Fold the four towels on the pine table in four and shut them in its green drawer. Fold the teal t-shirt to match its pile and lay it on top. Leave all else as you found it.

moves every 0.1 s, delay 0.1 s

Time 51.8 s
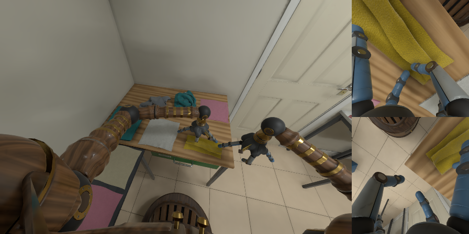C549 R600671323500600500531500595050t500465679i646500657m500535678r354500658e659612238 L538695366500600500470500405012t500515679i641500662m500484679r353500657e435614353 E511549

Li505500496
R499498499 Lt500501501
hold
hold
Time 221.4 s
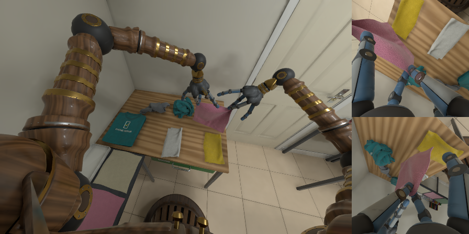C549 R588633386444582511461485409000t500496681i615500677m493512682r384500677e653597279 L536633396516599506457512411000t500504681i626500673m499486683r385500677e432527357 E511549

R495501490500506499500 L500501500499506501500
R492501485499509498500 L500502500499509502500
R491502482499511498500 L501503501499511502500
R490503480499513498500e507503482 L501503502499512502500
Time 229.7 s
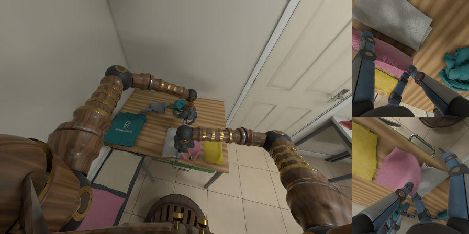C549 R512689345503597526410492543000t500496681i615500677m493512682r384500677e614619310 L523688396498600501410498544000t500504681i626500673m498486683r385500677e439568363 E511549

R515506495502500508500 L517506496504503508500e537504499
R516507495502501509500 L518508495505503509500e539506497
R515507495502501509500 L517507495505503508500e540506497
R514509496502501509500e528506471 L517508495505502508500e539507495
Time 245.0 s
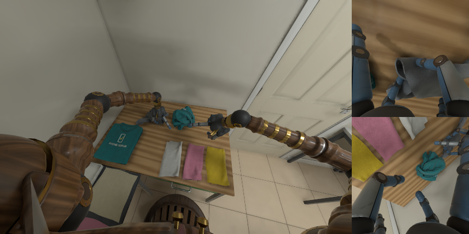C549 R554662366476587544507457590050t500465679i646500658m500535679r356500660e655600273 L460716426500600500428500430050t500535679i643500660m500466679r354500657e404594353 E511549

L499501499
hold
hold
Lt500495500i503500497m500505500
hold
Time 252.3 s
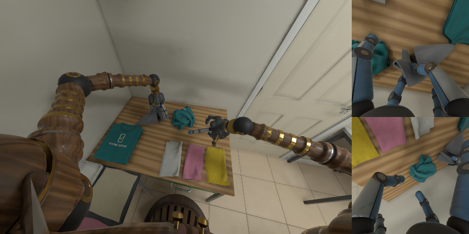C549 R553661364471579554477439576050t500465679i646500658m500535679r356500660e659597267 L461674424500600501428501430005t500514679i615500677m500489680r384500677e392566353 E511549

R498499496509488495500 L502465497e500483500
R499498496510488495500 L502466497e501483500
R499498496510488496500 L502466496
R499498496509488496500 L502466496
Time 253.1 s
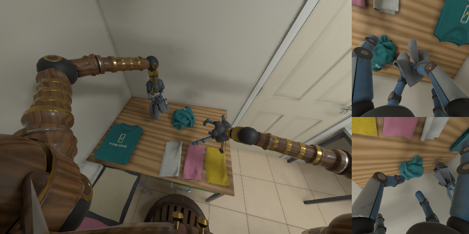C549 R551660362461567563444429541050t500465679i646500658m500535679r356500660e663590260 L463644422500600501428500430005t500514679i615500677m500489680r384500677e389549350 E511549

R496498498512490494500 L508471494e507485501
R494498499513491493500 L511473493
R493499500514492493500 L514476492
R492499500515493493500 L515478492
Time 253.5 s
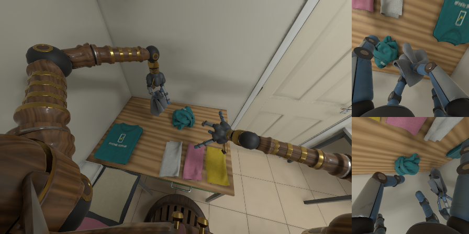C549 R549659362457560568432430519050t500465679i646500658m500535679r356500660e663595257 L467632420500600501428500430005t500514679i615500677m500489680r384500677e390543350 E511549

R492499500515493492500 L515477492
R493499501515493492500 L515478491e512488503
R492500501514493493500 L515478491
R492499501514493493500 L516477491
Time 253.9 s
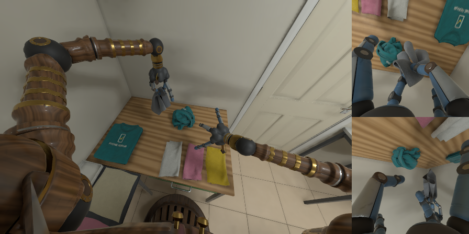C549 R545659363456549575423437495050t500465679i646500658m500535679r356500660e661604252 L474623417500600501428500430005t500514679i615500677m500489680r384500677e394537350 E511549

R493499501515494492500e494519493 L516477491
R492500501515493492500e493519492 L515478492
R492499501515493493500e492520491 L515478491
R492499501514493493500e492520490 L515478491
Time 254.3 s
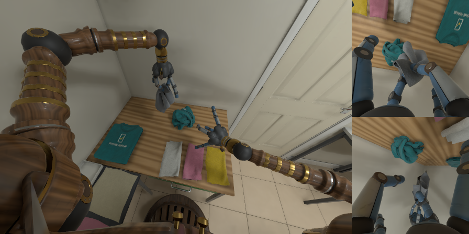C549 R542658365453537580417450474050t500465679i646500658m500535679r356500660e658612248 L481613413500600501428500430005t500514679i615500677m500489680r384500677e397532350 E511549

R493499501514493493500e492520490 L515478491
R493499502515493493500 L515477491
R492499502515493493500 L516477491e512499504
R493499502515493492500 L516478492e512505507
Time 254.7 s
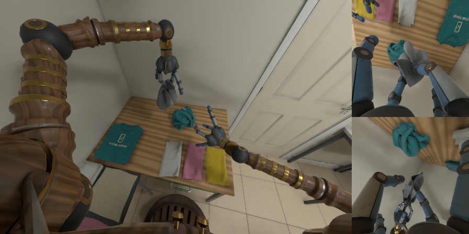C549 R539658366447524581416468455050t500465679i646500658m500535679r356500660e654621243 L488603410500600501428500430005t500514679i615500677m500489680r384500677e401528351 E511549

R492499501514493492500 L515479492e512503506
R492499502514493493500 L514478492e514495503
R493499502514493493500 L514478491
R494499501512494494500 L512481492
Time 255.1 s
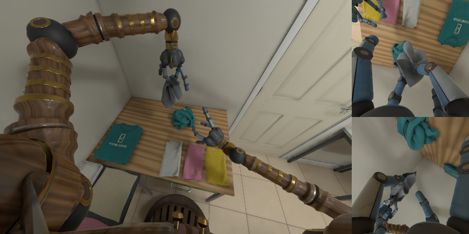C549 R535657367441514579419489442050t500465679i646500658m500535679r356500660e649630238 L495594406500600500428500430005t500514679i615500677m500489680r384500677e406526351 E511549

R496499500508496496500 L508487494
R497499500504498498500 L504494497
hold
L499499499
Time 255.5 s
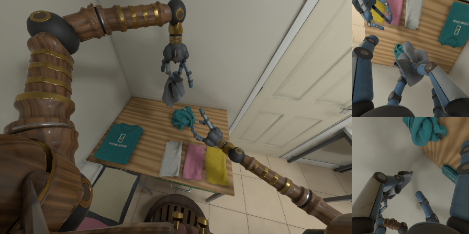C549 R534657368437509577422500437050t500465679i646500658m500535679r356500660e646634236 L498590405500600500428500430005t500514679i615500677m500489680r385500677e408525352 E511549

hold
hold
hold
hold
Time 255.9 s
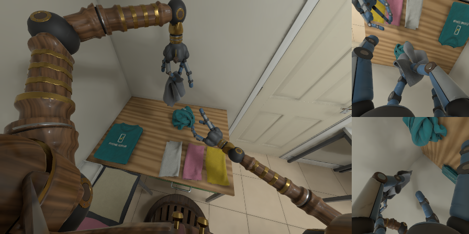C549 R534657368437509577422500437050t500465679i646500658m500535679r356500660e646634235 L498590405500600500428500430005t500514679i615500677m500489680r384500677e408525352 E511549

hold
hold
L498500499
R499499500
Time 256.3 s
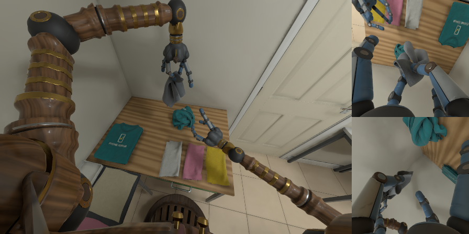C549 R534657368437509577422500437050t500465679i646500658m500535679r356500660e646634235 L498590405500600500428500430005t500514679i615500677m500489680r384500677e408525352 E511549

hold
R499499499
hold
hold
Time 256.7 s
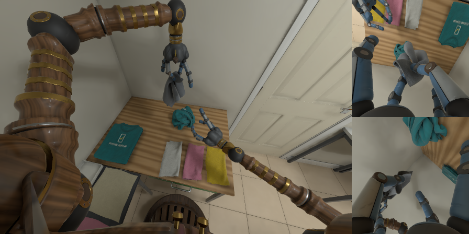C549 R534657368437509577422500437050t500465679i646500658m500535679r356500660e646634236 L498590405500600500428500430005t500514679i615500677m500489680r384500677e408525352 E511549

hold
hold
hold
hold
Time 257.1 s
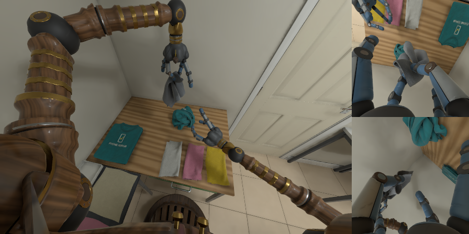C549 R534657368437509577422500437050t500465679i646500658m500535679r356500660e646634236 L498590405500600500428500430005t500514679i615500677m500489680r384500677e408525352 E511549

hold
hold
hold
hold
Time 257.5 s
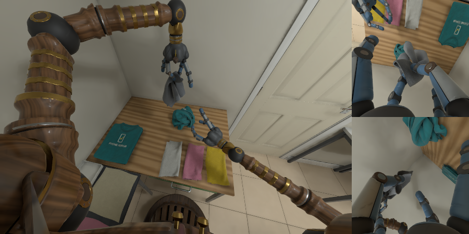C549 R534657368437509577422500437050t500465679i646500658m500535679r356500660e646634236 L498590405500600500428500430005t500514679i615500677m500489680r384500677e408525352 E511549

hold
hold
hold
hold
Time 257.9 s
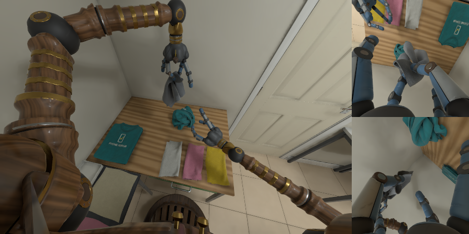C549 R534657368437509577422500437050t500465679i646500658m500535679r356500660e646634236 L498590405500600500428500430005t500514679i615500677m500489680r384500677e408525352 E511549

hold
hold
R499499499501500501500t500502500m500498500r498500498 L499498499500497500500
R499500500502500501500t500505500m500495500 L500498499500493500500
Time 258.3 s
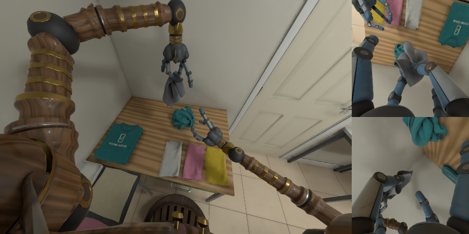C549 R534657368437508578422500437049t500466679i646500658m500535679r357500660e645636235 L498590405500600500430500429005t500514679i615500677m500489680r384500677e408525351 E511549

R499500500503499502500 L502498499500489500500e505505504
R499499500503499503500t500501500m500498500r497500497 L503498500500487500500e505512506
R500500500503499503500t500504498i498500502m500494497r498500498 L502498501500485500500
R500500500503499503500t500501500i501500500m500498500r496500497 L502499501500485500500
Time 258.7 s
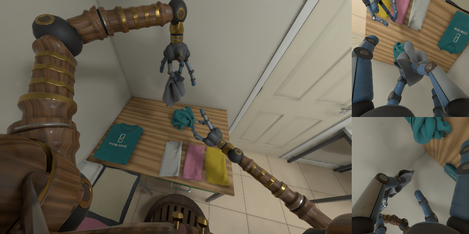C549 R534657368436503577423500436040t500470678i646500658m500530678r358500661e638644229 L499589406500600500445500417005t500513679i615500677m501489680r385500677e409527353 E511549

R499500500503499503500t500503499i499500501m500495498r497500497 L503498500500485500500
R499500500503500502500t500505498i495500504m500492497r501500500 L503498499500485500500
R500500500503500502500t500508496i491500507m500488494r507500506 L502498499501485500500
R500500500504499503500t500499501i503500497m500502501r498500498 L502498500501485500500
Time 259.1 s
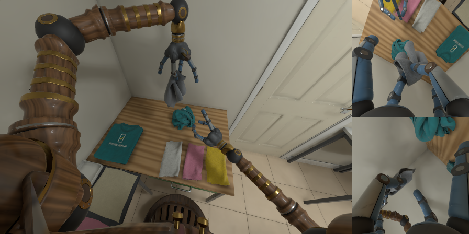C549 R534657369436497577423500436026t500476676i638500665m500521675r358500661e629651223 L501589406500600500465500406005t500513679i615500677m502489680r384500677e411526353 E511549

R499500501504499503500t500495503m500507504 L502497500500485500500e507496501
R499500501503499503500i513500489 L503497500500485500500
R500500500503499503500i509500492r497500497 L503497500500485500500
R500500500503499503500i505500496r497500497 L503498500500486500500e505506503
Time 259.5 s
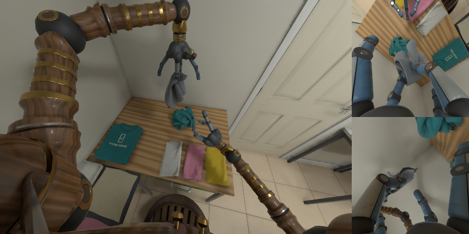C549 R534657369435489575424500435037t500471679i645500658m500528679r360500662e618659219 L502588407500600500488500401004t500513679i615500677m503489680r384500677e413524353 E511549

R499499500503499503500m500501500r497500497 L503498500501486500500e504512505
R500500501503499502500r497500497 L502498500501485500500
R499499501504499502500r497500497e486508502 L502498500500485500500
R500499501504499503500 L503498500500485500500
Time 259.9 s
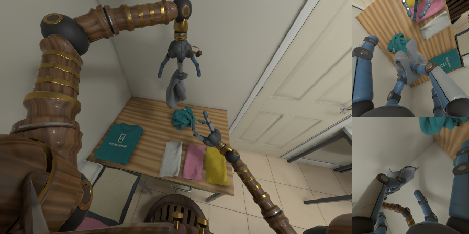C549 R534657370434483574425500434038t500471679i645500659m500528679r362500664e612663218 L504588407500600500511500401004t500513678i615500677m504490680r384500677e414526354 E511549

R499499502503499503500i502500498e488507505 L503498500500485499500t500486492
R499499504503500503500e490506508 L503498500500485499500
R497499505503499503500r494500495e490506510 L502497500500485500500
R497499506503499503500e489506511 L503497499500485500500
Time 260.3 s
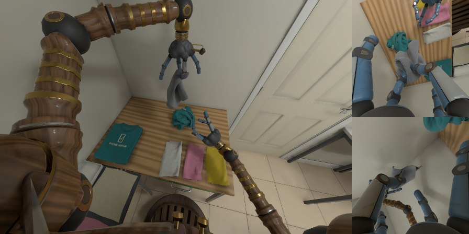C549 R534656372434477572426500432038t500471679i644500659m500529679r363500665e607666221 L505587408500600500534500406004t500513678i615500677m505490680r384500677e416525354 E511549

R497499507504499503500e489505513 L503498500501485500500
R496499507504499503500r495500496e490505514 L503498500501485500500
R496498508503499503500r495500496e490505514 L503498500500485500500
R496498508503500503500r495500496e489505513 L503498500500485500500e507506504
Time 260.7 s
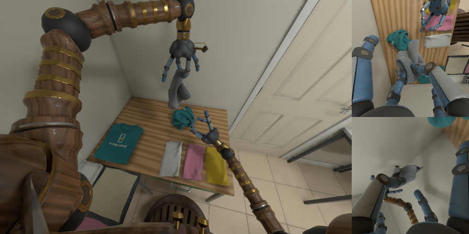C549 R532656376434470569427500431038t500471679i644500659m500529679r358500661e603668226 L507587408500600500555500416004t500513678i615500677m506490680r384500677e418523353 E511549

R497498508503500504500r496500496 L503497500500485500500e506512506
R497498508503499503500 L502498499500485500500
R496498507503499503500 L502498499500485500500
R497498507503499503500 L503497500500486500500
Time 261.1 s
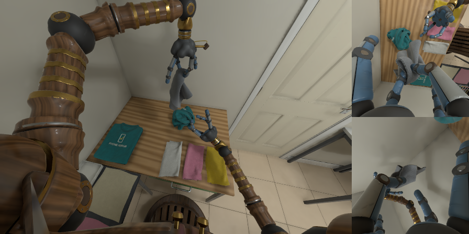C549 R531655379435463567428500430038t500471679i644500659m500529679r355500658e597670230 L508586409500600500573500431003t500513678i615500677m507490680r384500677e419525354 E511549

R497498507504499503500 L503497500500486500500
R497499507504499503500 L503498500501485500500
R497499508503500504500 L503498500501485500500
R497498508503500503500 L503498499500485500500
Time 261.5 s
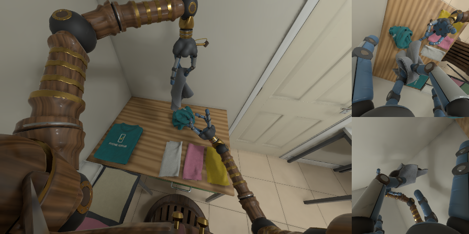C549 R530655383436456563429500429038t500471679i644500659m500529679r354500658e590672236 L510586409500600500586500449003t500513678i615500677m508490680r384500677e421524354 E511549

R496498507503499503500 L503497499500485500500
R497498506503499503500 L503498500500486500500e507496499
R497499505502500503500 L502498500500488500500
R498499503501500502500 L502498499500491500500
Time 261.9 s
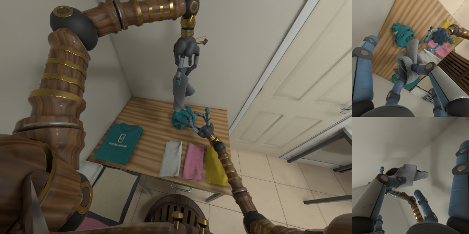C549 R529654387437451561430500428038t500471679i644500659m500529679r354500658e584673241 L511585410500600500595500469002t500512678i615500677m509491679r384500677e423522354 E511549

R499499500501500501500
R500499499
hold
hold
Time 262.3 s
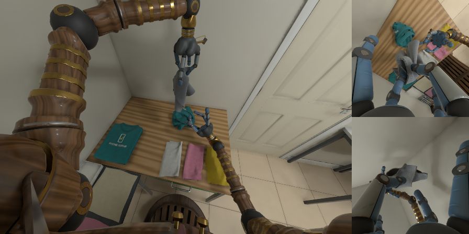C549 R528654387438450560431500428038t500471679i644500659m500529679r354500658e584673242 L512585410500600500596500472002t500512678i615500677m509491679r384500677e423522354 E511549

hold
hold
hold
L499498498500499500500
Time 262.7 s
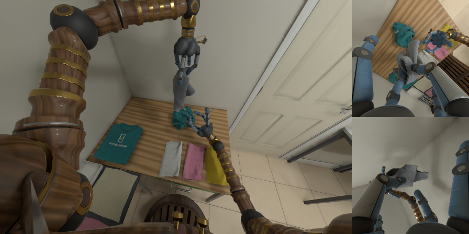C549 R528654387438450560430500428038t500471679i644500659m500529679r354500658e584673242 L512585410500600500596500472002t500512678i615500677m509491679r384500677e423522354 E511549

hold
L500499499
hold
hold
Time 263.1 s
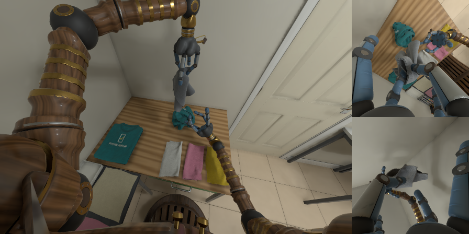C549 R528654387438450560430500428038t500471679i644500659m500529679r354500658e584673242 L512585410500600500596500473002t500512678i615500677m509491679r384500677e423522354 E511549

hold
hold
hold
R500498497 L500498497
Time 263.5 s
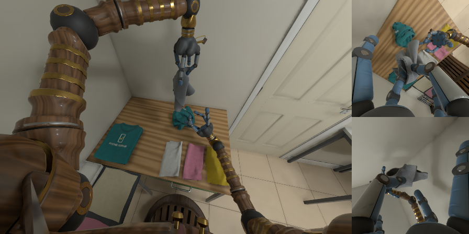C549 R528654387438450560430500428038t500471679i644500659m500529679r354500658e584673242 L512585410500600500596500473002t500512678i615500677m509491679r384500677e423522354 E511549

hold
hold
R500499498
hold
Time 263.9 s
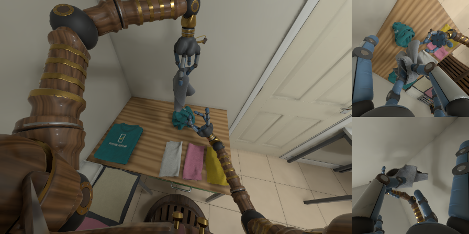C549 R529654387438450560430500428038t500471679i644500659m500529679r354500658e584673241 L512585410500600500596500473002t500512678i615500677m509491679r384500677e423522354 E511549

hold
hold
hold
hold
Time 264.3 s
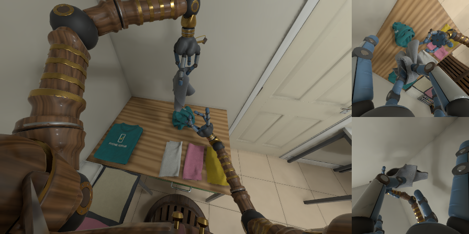C549 R529654387438450560430500428038t500471679i644500659m500529679r354500658e584673241 L512585410500600500596500473002t500512678i615500677m509491679r384500677e423522354 E511549

hold
hold
hold
hold
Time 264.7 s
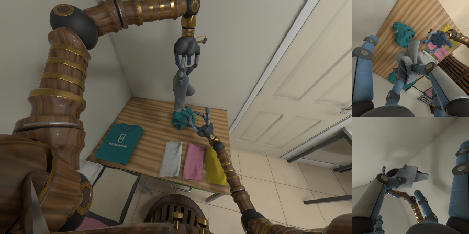C549 R529654387438450560430500428038t500471679i644500659m500529679r354500658e584673241 L512585410500600500596500473002t500512678i615500677m509491679r384500677e423522354 E511549

hold
hold
hold
hold
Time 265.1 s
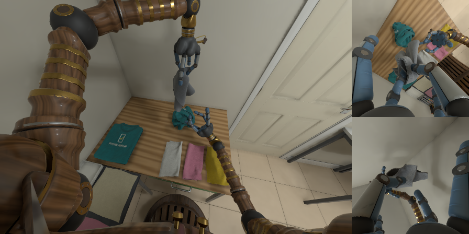C549 R529654387438450560430500428038t500471679i644500659m500529679r354500658e584673241 L512585410500600500596500473002t500512678i615500677m509491679r384500677e423522354 E511549

R499501496500503500500 L500499499500499500500
R497501495500506500500 L500499499500498500500
R496500494500507500500 L499499498501497500500
R496499493500508500500 L499499498501496500500
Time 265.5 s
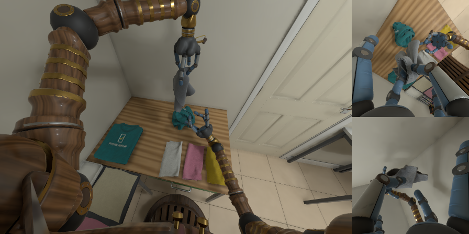C549 R528654386442450565425500433038t500471679i644500659m500529679r354500658e579675237 L512585410500600500597500475002t500512678i615500677m509491679r384500677e423521354 E511549

R496499492500509500500e498501487 L500499499500496500500
R495501492500510500500e503500487 L500499499500496500500
R494502491500512500500e501500486 L500499499500495500500
R494502491500513500500e498501486 L500499498500495500500
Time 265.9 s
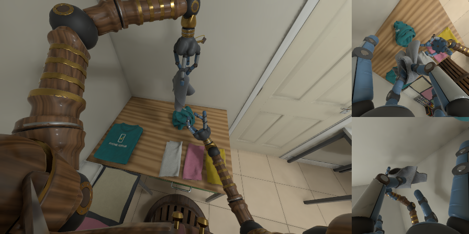C549 R526655383453451573416500446038t500471679i644500659m500529679r354500658e580675230 L512585410500600500598500482002t500512678i615500677m509491679r384500677e423521354 E511549

R493501491500513500500e496501488 L500499498500495500500
R492501491500513500500e498500492 L500499498500495500500
R491502492500513500500e500499496 L500499499500495500500
R489502494500513500500e497500500 L500499499500494500500
